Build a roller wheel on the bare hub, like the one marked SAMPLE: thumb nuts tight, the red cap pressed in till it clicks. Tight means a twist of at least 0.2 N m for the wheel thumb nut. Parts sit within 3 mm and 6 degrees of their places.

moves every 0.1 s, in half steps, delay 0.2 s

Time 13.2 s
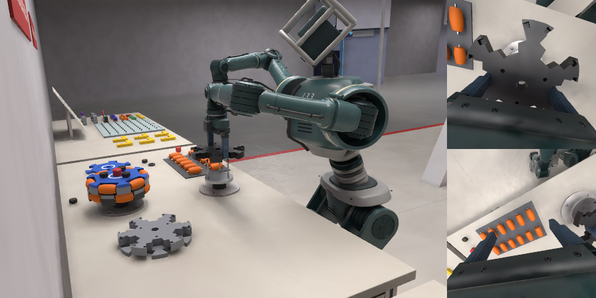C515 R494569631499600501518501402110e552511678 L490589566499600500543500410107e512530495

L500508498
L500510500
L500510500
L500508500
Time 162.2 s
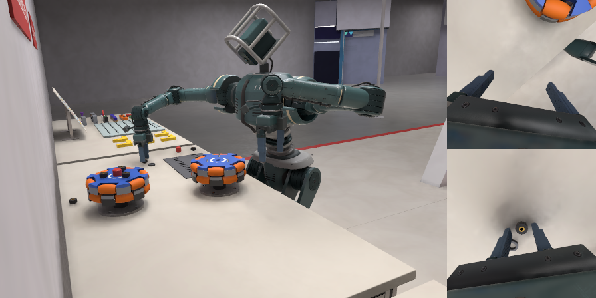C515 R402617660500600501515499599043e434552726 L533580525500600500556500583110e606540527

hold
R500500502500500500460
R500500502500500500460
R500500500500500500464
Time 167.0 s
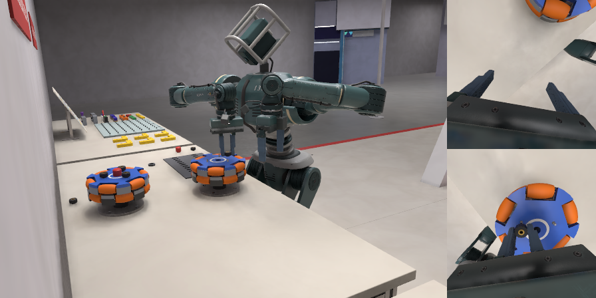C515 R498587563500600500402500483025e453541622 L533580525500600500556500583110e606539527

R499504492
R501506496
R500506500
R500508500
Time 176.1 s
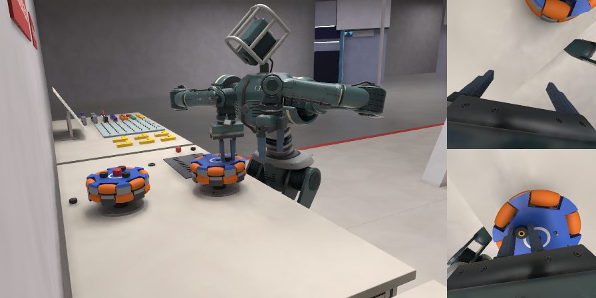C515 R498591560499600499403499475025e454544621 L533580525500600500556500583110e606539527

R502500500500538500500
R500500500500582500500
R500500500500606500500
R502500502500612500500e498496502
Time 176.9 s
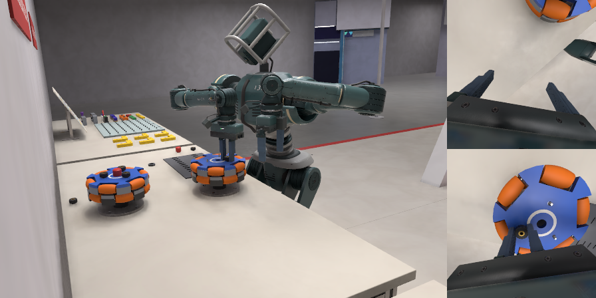C515 R498591561498600499428499569025e454543621 L533580525500600500556500583110e606539527

R502500500500614500500e502492500
R502500500500612500500
R502500500500612500500
R502500500500614500500
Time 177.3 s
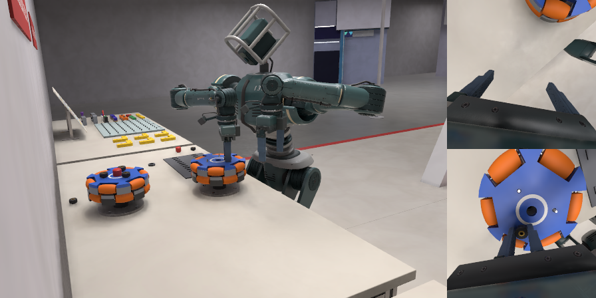C515 R498591561498600500502500600025e454543621 L533580526500600500556500583110e606539527

R502500500500614500500e498496502
R502500500500614500500
R502500500500612500500
R502500500500612500500e498494502
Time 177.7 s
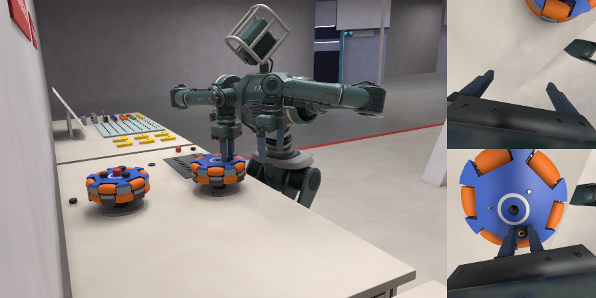C515 R498591561499600501575500566025e454542621 L533580525500600500556500583110e606539527

R502500500500614500500
R502500500500614500500
R502500500500614500500
R502500500500614500500e502490500
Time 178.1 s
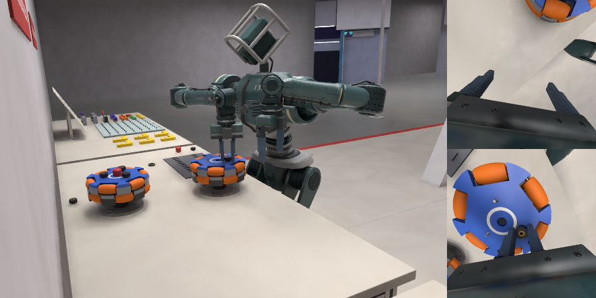C515 R498591561500600501599500489025e454541621 L533580526500600500556500583110e606539527

R502500500500612500500
R500500500500612500500
R500500500500614500500
R500500500500614500500
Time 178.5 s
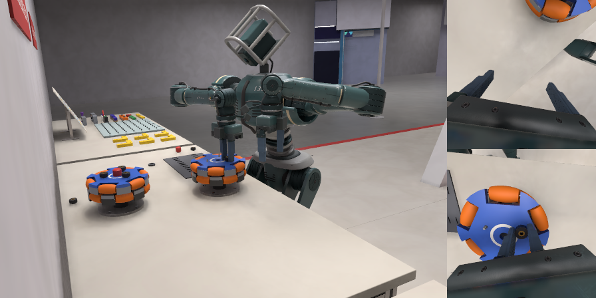C515 R498591561500600500560500420025e454540622 L533580525500600500556500583110e606540527

R500500500500614500500e500492500
R500500500500610500500
R500500500500576500500
R500500500500532500500
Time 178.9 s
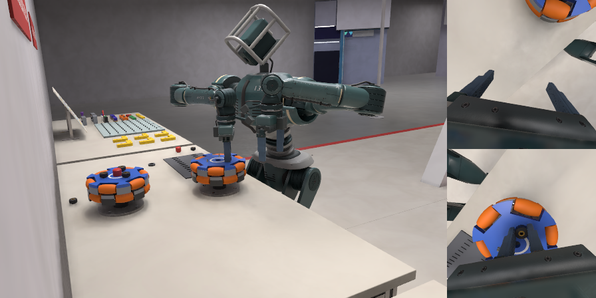C515 R498592561500600499481499402025e454540622 L533580525500600500556500583110e606539527

hold
hold
R500500500500500500515
R500500500500500500510
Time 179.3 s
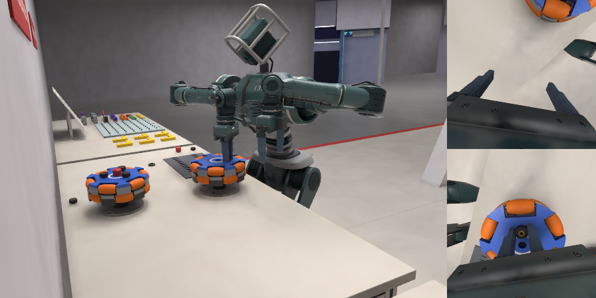C515 R498592561500600499458499409025e454539622 L533580525500600500556500583110e606539527

hold
hold
R500500500500484500500
R500500500500444500500
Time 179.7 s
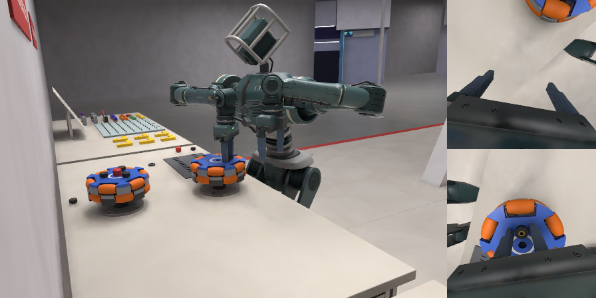C515 R498592561500600499458499409035e454539622 L533580525500600500556500583110e606539527

R500500500500410500500e500502500
R500502500500398500500
R500500500500396500500
R500500500500394500500
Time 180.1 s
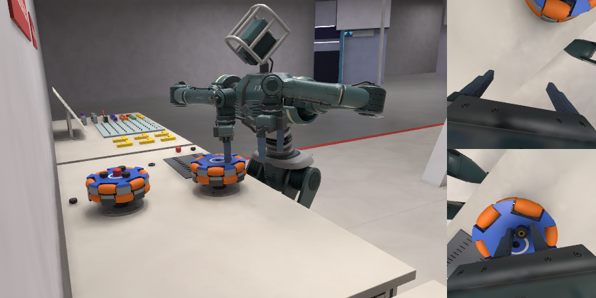C515 R498592561500600499502499400035e454540622 L533580525500600500556500583110e606539527

R500500500500394500500e500500500
R500500500500396502500
R500500500500396502500
R500500500500394500500
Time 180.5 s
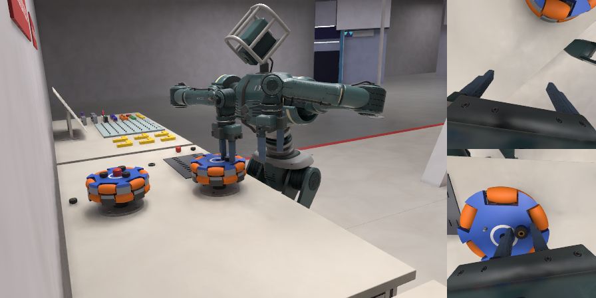C515 R498592561500600500571500430035e454541621 L533580525500600500556500583110e606539527

R500500500500394500500
R500500500500396500500e498500502
R500500500500396500500
R500500500500394500500
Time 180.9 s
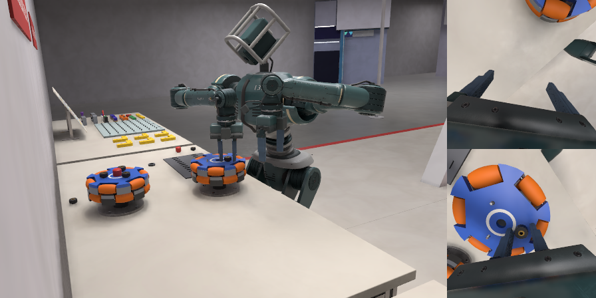C515 R498592561499600500600501499035e454542621 L533580526500600500556500583110e606539527

R500500500500394500500
R500500500500396500500e500500500
R500500500500396500500
R500500500500394500500
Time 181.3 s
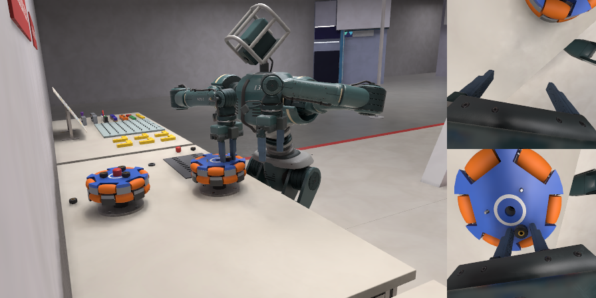C515 R498592561499600500572500569035e454543621 L533580525500600500556500583110e606539527

R500500500500394500500
R500500500500396500500e498498502
R500500500500396500500
R500500500500394500500
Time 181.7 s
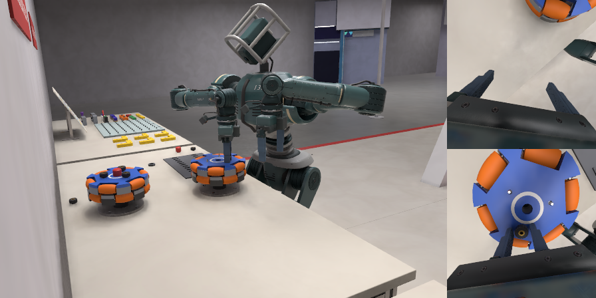C515 R498592561499600500503500600035e454543621 L533580525500600500556500583110e606539527

R500500500498394500500
R500500500498396500500
R500500500500396500500e498496502
R500500500500394500500
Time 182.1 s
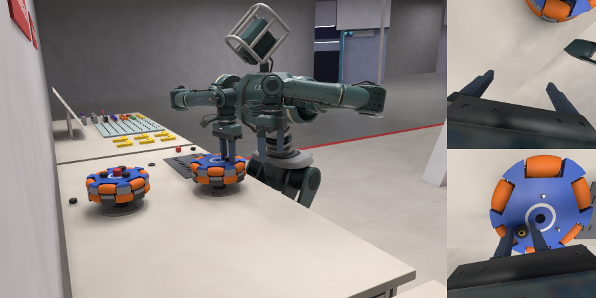C515 R498592561499600499433500574035e454544621 L533580525500600500556500583110e606539527

R500500500500394500500
R500500500500396500500
R500500500500412500500
R500500500500450500500
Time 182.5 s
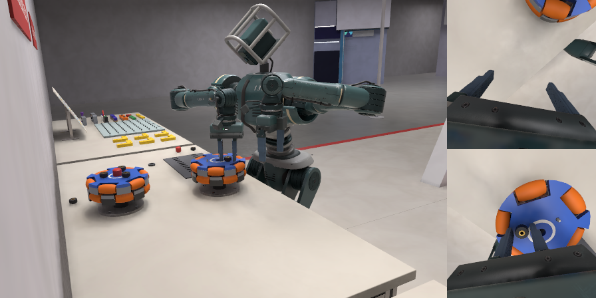C515 R498592561499600500400499506035e454544621 L533580525500600500556500583110e606539527

hold
hold
R500500500500500500466
hold
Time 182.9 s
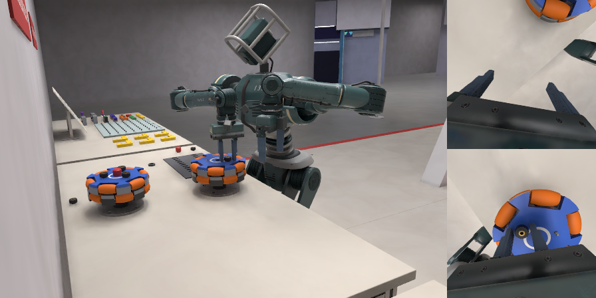C515 R498592561499600500403499475035e454545621 L533580525500600500556500583110e606539527

hold
R502500500
R502500500500504500500
R502500500500536500500e498492502
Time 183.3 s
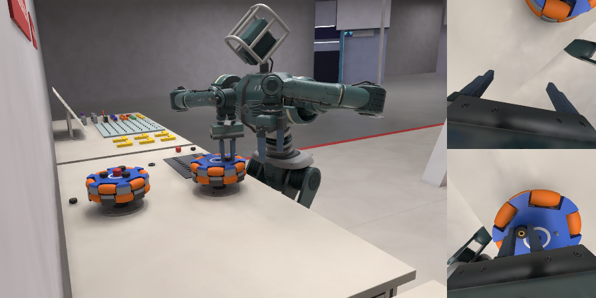C515 R498592561499600500403499475024e454545621 L533580525500600500556500583110e606539527

R502500500500574500500
R502500500500598500500
R502500500500606500500
R502500500500606500500e502494500
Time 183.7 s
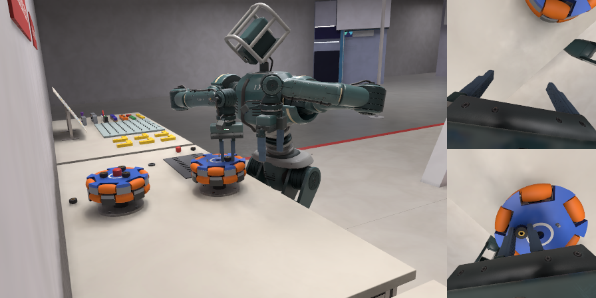C515 R498592561499600500400499510024e454544621 L533580526501600500556500583110e606539527

R502500500500606500500
R502500500500606500500
R502500500500606500500
R502500500500606500500
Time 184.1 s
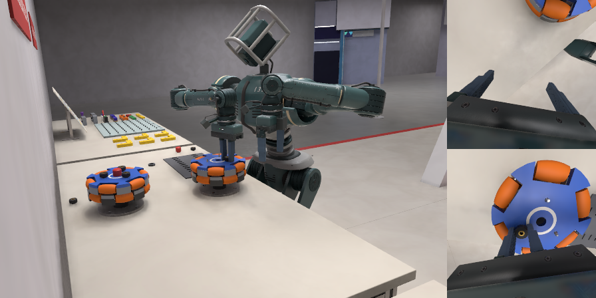C515 R498592561499600500436500577024e454543621 L533580525500600500556500583110e606540527

R502500500500606500500e500496500
R502500500500604500500
R502500500500604500500
R502500500500606500500e504494497
